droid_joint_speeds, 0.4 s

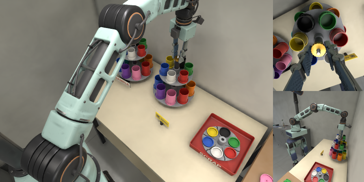R joints -25 57 -13 51 12 73 14, 652 225 284, -1 0 -100, 1 -100 0, 31. Torso joints 446. Base. Camera 114 -249 905, 33 53 -78, 81 -58 -6

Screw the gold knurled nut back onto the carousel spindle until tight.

[-0.14, 0.03, -0.35, 0.01, 0.31, 0.03, 1.95, 0.87, 0.000, 0.000, 0.000, 0.000]
